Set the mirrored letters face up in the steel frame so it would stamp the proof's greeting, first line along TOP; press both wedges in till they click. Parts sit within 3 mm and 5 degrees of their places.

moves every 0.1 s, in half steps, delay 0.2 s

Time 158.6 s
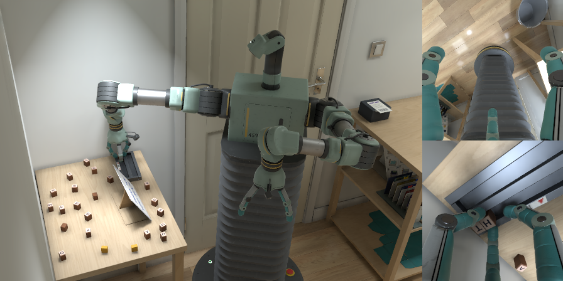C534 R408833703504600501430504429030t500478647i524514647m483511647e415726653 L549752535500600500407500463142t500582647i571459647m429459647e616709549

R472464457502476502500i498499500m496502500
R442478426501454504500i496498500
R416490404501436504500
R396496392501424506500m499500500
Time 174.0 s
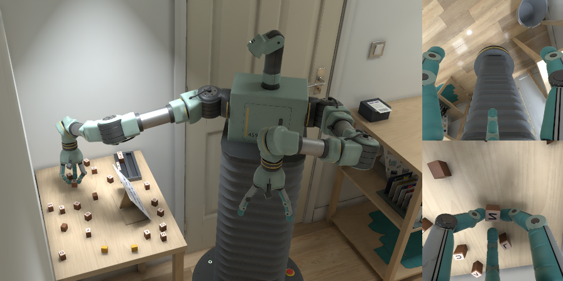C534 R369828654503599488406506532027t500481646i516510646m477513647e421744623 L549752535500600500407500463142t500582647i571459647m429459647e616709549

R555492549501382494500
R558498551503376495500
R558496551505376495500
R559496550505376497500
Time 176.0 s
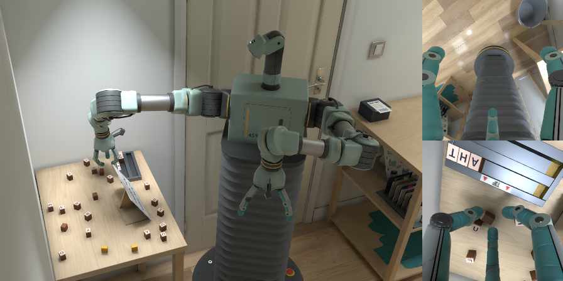C534 R399823681504599515509514401035t500474647i522513647m478513647e420719625 L549752535500600500407500463142t500582647i571459647m429459647e616709549

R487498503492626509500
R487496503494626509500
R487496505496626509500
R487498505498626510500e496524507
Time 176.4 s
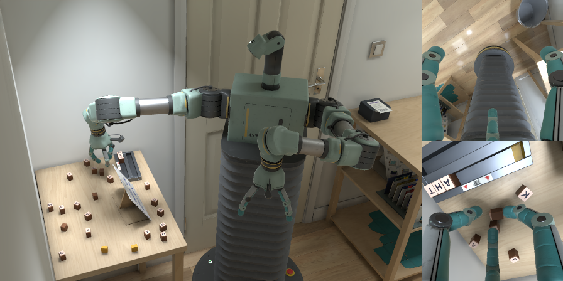C534 R395824682508600505438509422037t500473647i523513646m477514647e419726627 L549752535500600500407500463142t500582647i571459647m429459647e616709549

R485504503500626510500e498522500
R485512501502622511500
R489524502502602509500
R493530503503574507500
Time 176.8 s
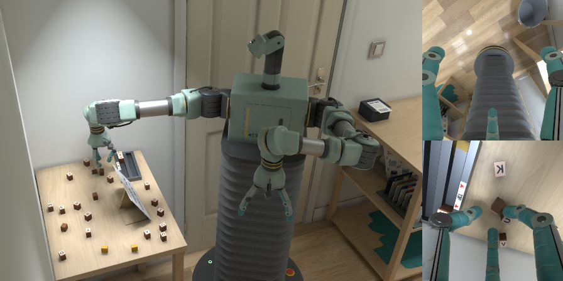C534 R393824682504600499401504488037t500473647i523513646m477514647e418730628 L549752535500600500407500463142t500582647i571459647m429459647e616709549

R498524502501542504500
hold
hold
R502496502500500500500
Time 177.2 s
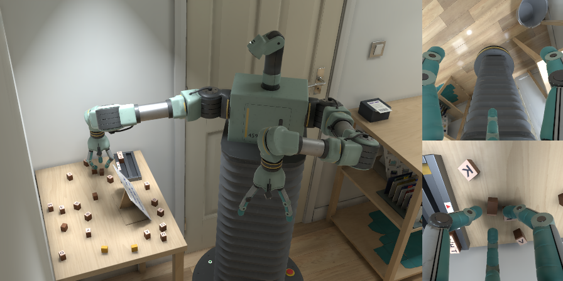C534 R391829682500600500405500531037t500473647i523513646m477514647e418735628 L549752535500600500407500463142t500582647i571459647m429459647e616709549

hold
hold
R504506501500506500500
R504514501500510500500
R504522501500510500500
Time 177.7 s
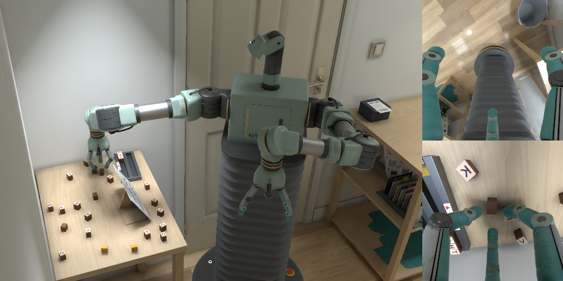C534 R391829682500600500405500531037t500473647i523513646m477514647e418735628 L549752535500600500407500463142t500582647i571459647m429459647e616709549

R503526503500508500500
R503524503
R503520503
R502510500
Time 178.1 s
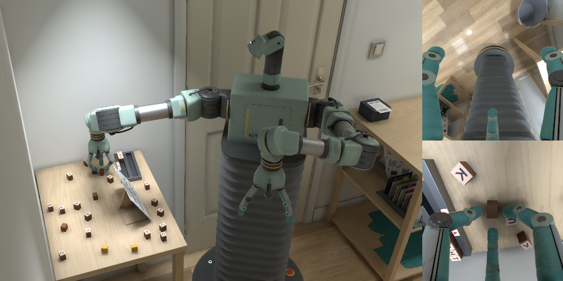C534 R391833682500600500407500536037t500473647i523513646m477514647e418737629 L549752535500600500407500463142t500582647i571459647m429459647e616709549

hold
R502498500
hold
hold
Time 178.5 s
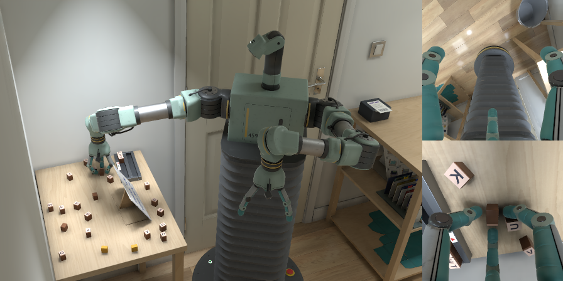C534 R391836682500600500407500537037t500473647i523513646m477514647e418739630 L549752535500600500407500463142t500582647i571459647m429459647e616709549

Rt500509500i492496500
hold
hold
hold
Rt500502500i498498500
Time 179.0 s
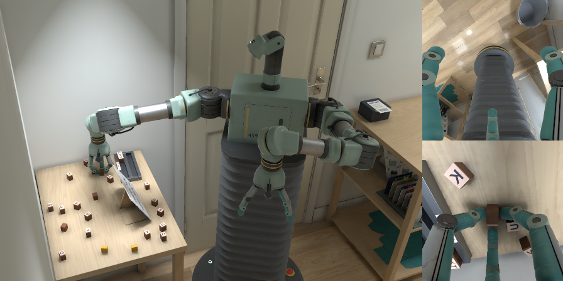C534 R391836682500600500407500537027t500481647i517510647m477514647e418739630 L549752535500600500407500463142t500582647i571459647m429459647e616709549

Rt500502499i497497500
Rt500503499i496497500
Rt500504498i495496499
Ri495496498
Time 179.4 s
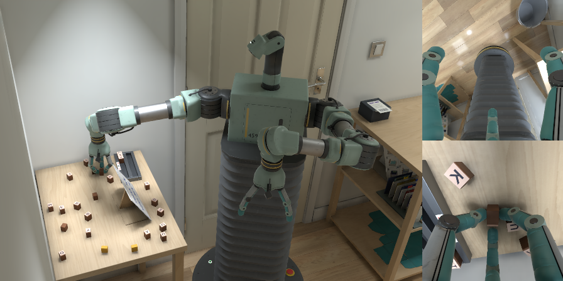C534 R391836682500600500407500537026t500482647i516509647m477514647e418739630 L549752535500600500407500463142t500582647i571459647m429459647e616709549

Rt500504498i496495496
hold
hold
hold
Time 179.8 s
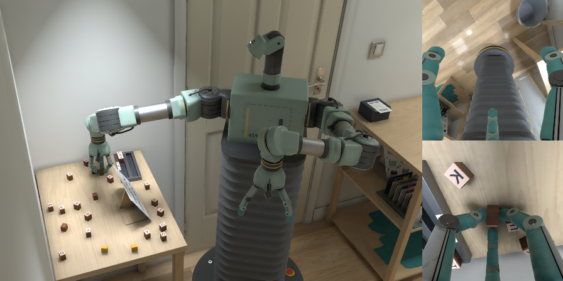C534 R391836682500600500407500537024t500483646i514509647m477514647e418739630 L549752535500600500407500463142t500582647i571459647m429459647e616709549

R502474502
R502450500
R497430487500510500500
R490428471498522500500
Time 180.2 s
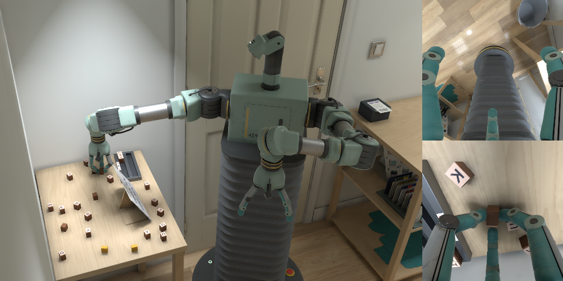C534 R391834682500600500407500538024t500483646i514509646m477514647e418739630 L549752535500600500407500463142t500582647i571459647m429459647e616709549

R477448446498542500500
R467474425498556500500
R460494412498554500500
R458498409498542500500
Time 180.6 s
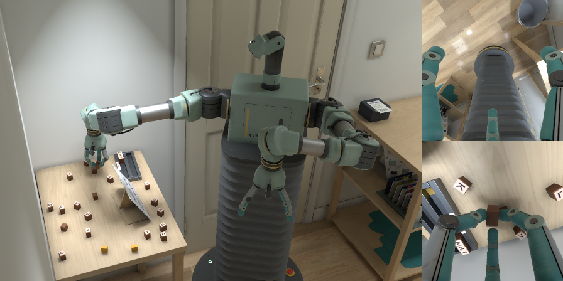C534 R388823676500600500415501552024t500483646i514509646m477514647e420735623 L549752535500600500407500463142t500582647i571459647m429459647e616709549

R458498409498524500500e519510459
R460498412498510502500e518510463
R467512427498502502500e513516476
R478528448498500502500
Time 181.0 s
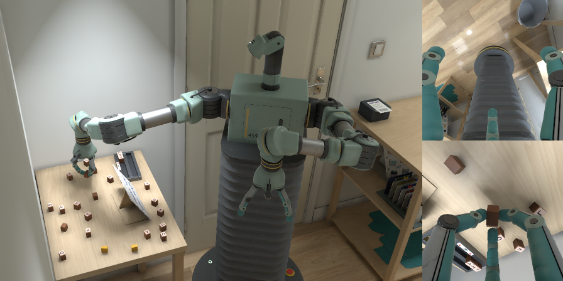C534 R380824659501600499429502571024t500483646i514509646m477514647e424738614 L548752534500600500407500463142t500582647i571459647m429459647e616709549

R489538473
R496542489
R500544498
R502542500
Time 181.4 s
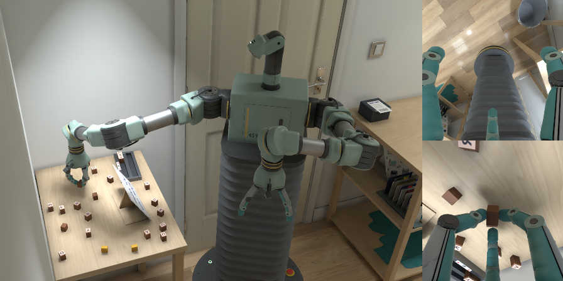C534 R376829650501600498430502571024t500483646i514509646m477514647e426741611 L549752535500600500407500463142t500582647i571459647m429459647e616709549

R503530503
hold
hold
hold
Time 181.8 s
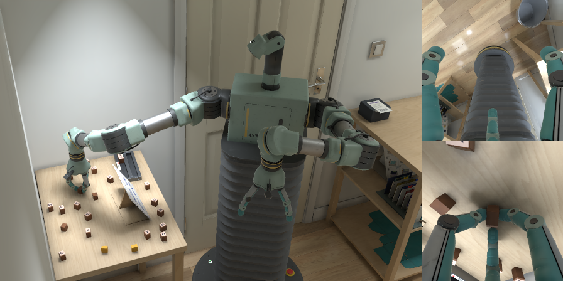C534 R376836650500600498430502571024t500483646i514509646m477514647e426746612 L549752535500600500407500463142t500582647i571459647m429459647e616709549

Rt500489500i509505500
Rt500486499i509505499
Rt500487497i508505498
Rt500494500i506504500
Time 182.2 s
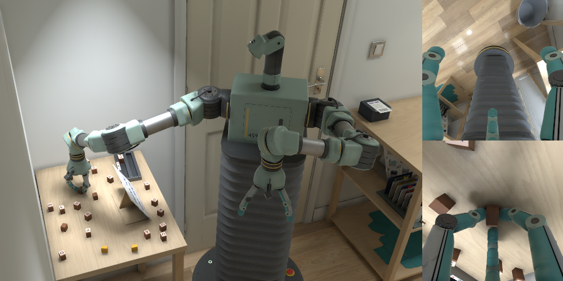C534 R376836650500600498430502571030t500478646i517510646m477514647e426747612 L549752535500600500407500463142t500582647i571459647m429459647e616709549

Rt500501501i502501501
Rt500504502
Rt500504501i499499501
Ri499499501
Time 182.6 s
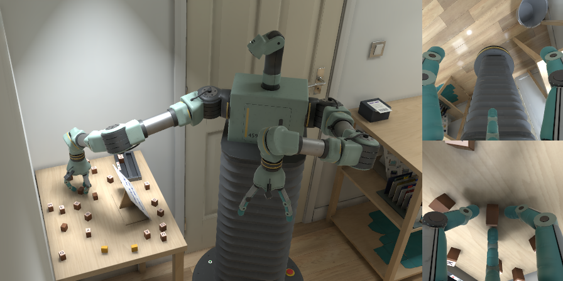C534 R376836650500600498430502571041t500470646i524515646m477514647e426747612 L549752535500600500407500463142t500582647i571459647m429459647e616709549

Rt500501500
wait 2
R502476502
R502458502500498502500
R504452501498488510500
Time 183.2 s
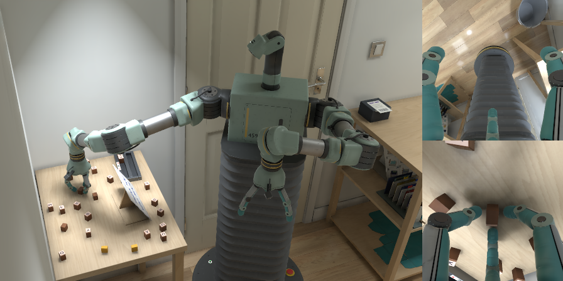C534 R376836650500600498430502571038t500473647i523514647m477514647e426747612 L549752535500600500407500463142t500582647i571459647m429459647e616709549

R506460501495474523500e505454478
R508476502488458536500e497440493
R507488504482448545500e489442512
R509496508477442548500e477458540
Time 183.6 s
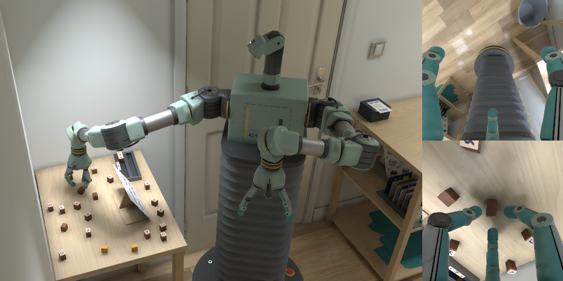C534 R376829650492600495423497564038t500473647i523514647m477514647e426741610 L549752535500600500407500463142t500582647i571459647m429459647e616709549

R506498511471438549500e464470574
R504498511465436548500e456476609
R504500509453432545500e448488657
R502502509444426541500e455508699
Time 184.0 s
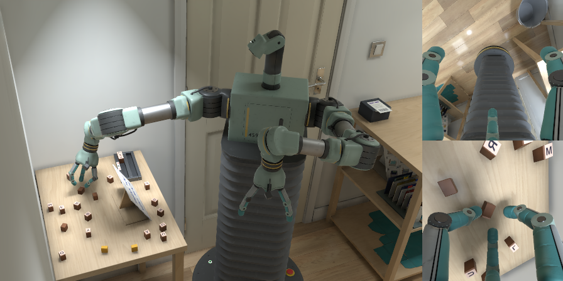C534 R376828650470592473409480536038t500473647i523514647m477514647e423732616 L549752535500600500407500463142t500582647i571459647m429459647e616709549

R502498511446430533500e471520702
R500498508454444525500e488524679
R503496505470464514500e501520617
hold
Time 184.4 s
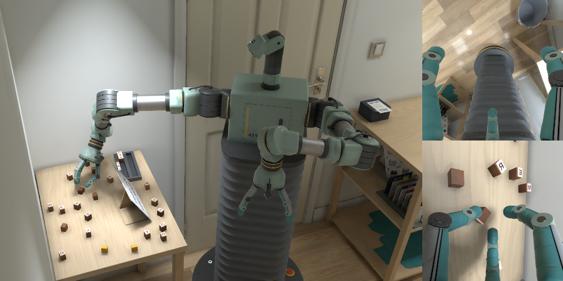C534 R376829650470569435407464505038t500473647i523514647m477514647e415732647 L549752535500600500407500463142t500582647i571459647m429459647e616709549

R504496501
hold
hold
R502504502
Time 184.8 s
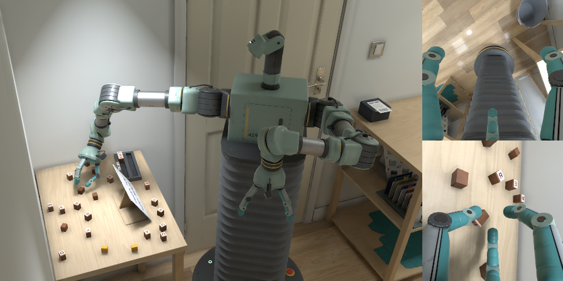C534 R377828650475562425408460498038t500473647i523514647m477514647e415734661 L549752535500600500407500463142t500582647i571459647m429459647e616709549

R501512504
R502522502
R502526502
R502526500
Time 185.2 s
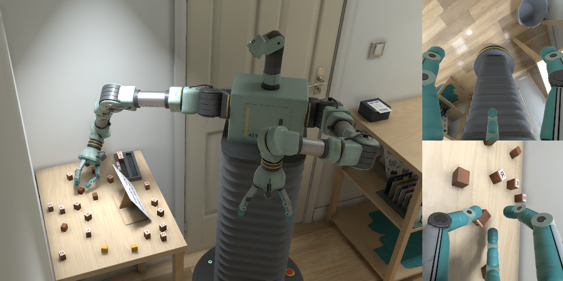C534 R376830650475561425408461499038t500473647i523514647m477514647e415735663 L549752535500600500407500463142t500582647i571459647m429459647e616709549

R502520500
R502510500
R503502503
hold
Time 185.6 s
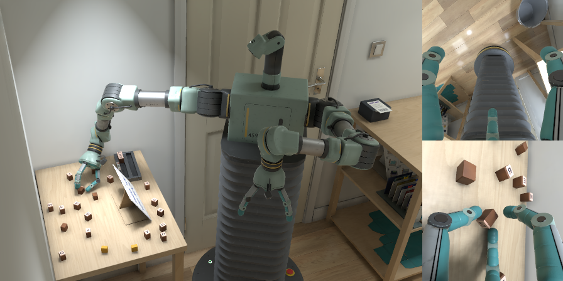C534 R376835650475561425408461499038t500473647i523514647m477514647e416738668 L549752535500600500407500463142t500582647i571459647m429459647e616709549

hold
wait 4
R504496501t500510500i490494500m508495500
hold
hold
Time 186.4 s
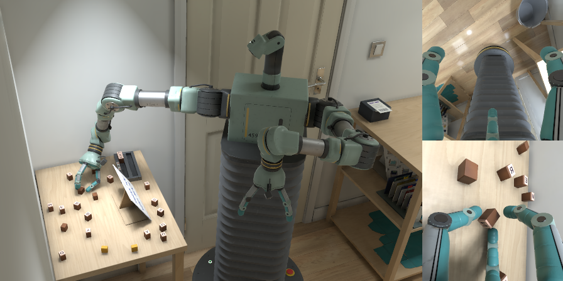C534 R376835650475562425408461499037t500473647i523514647m477514647e416738669 L549752535500600500407500463142t500582647i571459647m429459647e616709549

hold
Rm503498499
Rt500502500m504498498
Rm505497498
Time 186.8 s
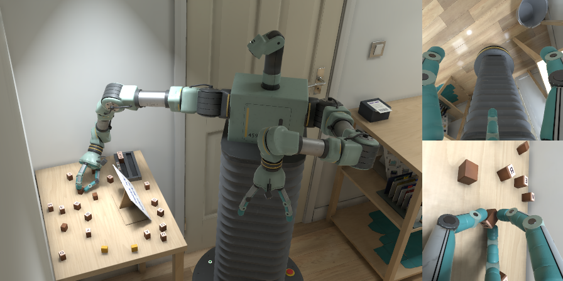C534 R377835650475562425408461499019t500482647i513508647m484510647e416738669 L549752535500600500407500463142t500582647i571459647m429459647e616709549

Rt500503499m505496497
Rm505495497
Rt500504498m504495498
hold
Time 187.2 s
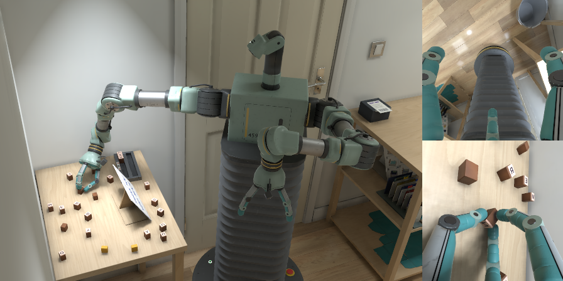C534 R377835650475562425408461499017t500482647i513508647m486509646e416738669 L549752535500600500407500463142t500582647i571459647m429459647e616709549

hold
R502472500
R502448502502498498500e493468456 Le494500501
R503422503513482497500
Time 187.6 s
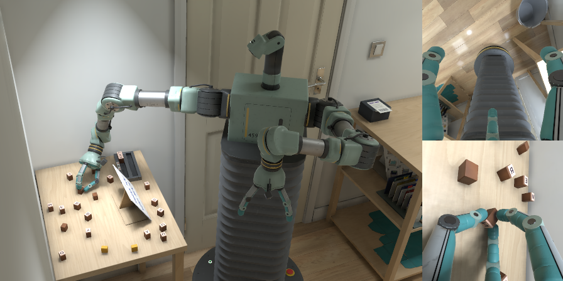C534 R377835650475562425408461499017t500482647i513508647m486509647e416738669 L549752535500600500407500463142t500582647i571459647m429459647e616709549

R505414505525462497500
R507432506537444498500
R510464508543438501500
R510488508545436501500
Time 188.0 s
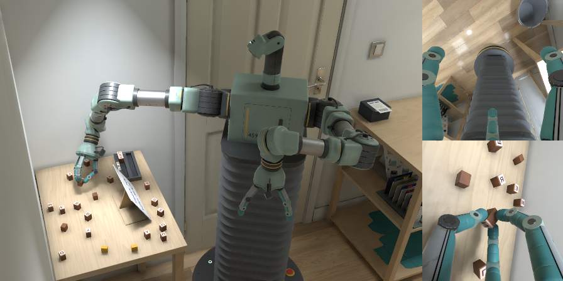C534 R377823651486569429409463482017t500482647i513508647m486509647e414731658 L549752535500600500407500463142t500582647i571459647m429459647e616709549

R510494508544434503500
R511494506545434510500
R513494505544434516500
R515494505543436519500
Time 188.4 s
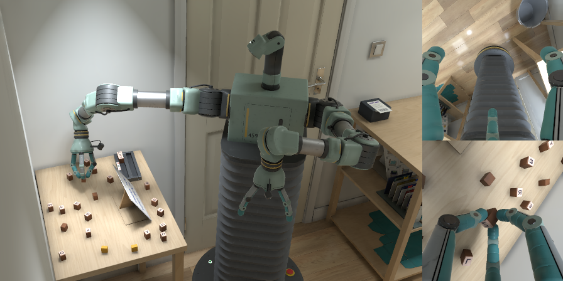C534 R379821652509586450425473440017t500482647i513508647m486509647e415726647 L549752535500600500407500463142t500582647i571459647m429459647e616709549

R516494503540436521500e521488404
R515496505538436524500
R515496505534434530500
R517496508532434533500
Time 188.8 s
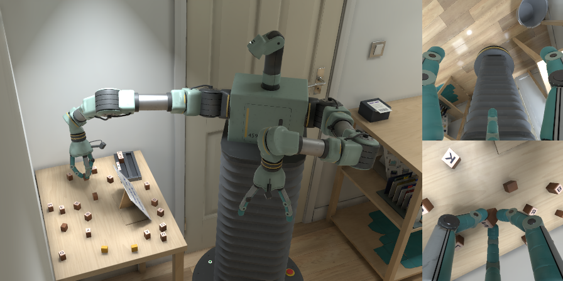C534 R381821654513597479458486410017t500482647i513508647m486509647e417722633 L549752534500600500407500463142t500582647i571459647m429459647e616709549

R517496508531436535500
R517496508527438536500
R517496508521440537500
R519496508517444536500e513468486
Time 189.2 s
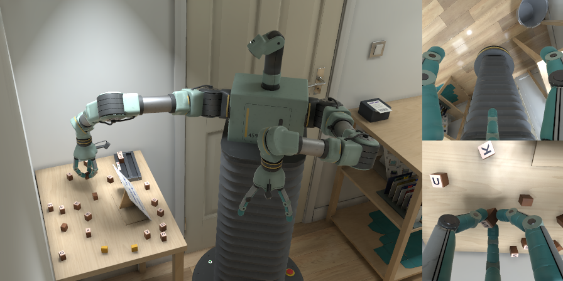C534 R383821655496600500499500400017t500482647i513508647m486509647e422718618 L549752535500600500407500463142t500582647i571459647m429459647e616709549

R518498510515448534500e515502470
R516504510513450534500e520544443
R514520509509448535500e513580450
R512536511507450534500e505596468
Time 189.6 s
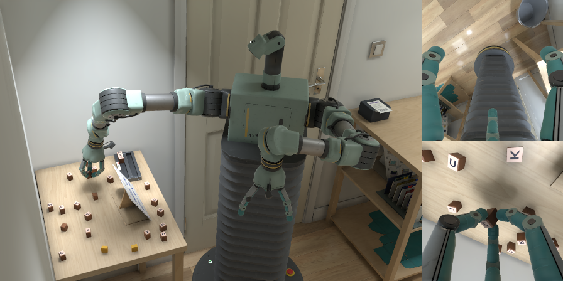C534 R386821657474596505531513406017t500482647i513508647m486509647e425712614 L549752535500600500407500463142t500582647i571459647m429459647e616709549

R508544510505464526500e495578495
R504542509e496556501
R501542504e494540507
R502544502e497538505 Le496504499
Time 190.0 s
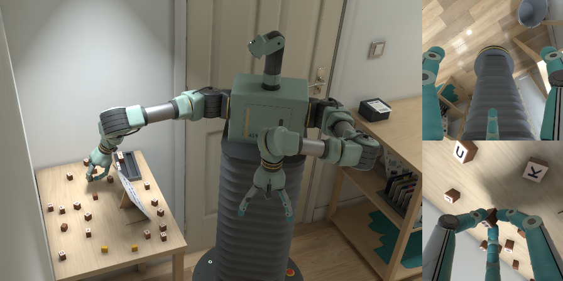C534 R387828658456590500551525418017t500482647i513508647m486509647e427727608 L549752534500600501407500463142t500582647i571459647m429459647e616709549

R502530500e500528502
Re500510500
hold
hold
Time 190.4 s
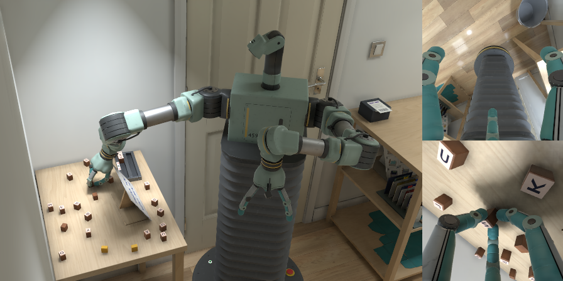C534 R387834658456590500551525418017t500482647i513508647m486509647e426733609 L549752535500600500407500463142t500582647i571459647m429459647e616709549

hold
Rt500489500m491505500
Rt500485499m491505499
Rt500487497m492505498
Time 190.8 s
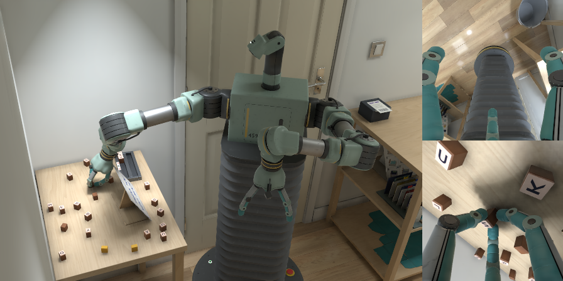C534 R387835658456590500551525418017t500482647i513508647m486509647e426733610 L549752535500600500407500463142t500582647i571459647m429459647e616709549

Rt500494500m494504500
Rt500502501m498501501
Rt500505502
Rm501499501
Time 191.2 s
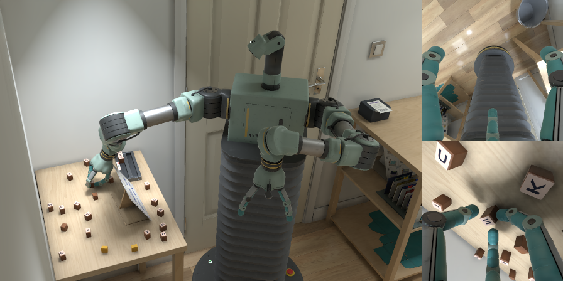C534 R387835658456590500551525418034t500468646i513508647m477515645e426733610 L549752535500600500407500463142t500582647i571459647m429459647e616709549

hold
hold
Rm500499500
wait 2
R502478500
R502460500500498498500
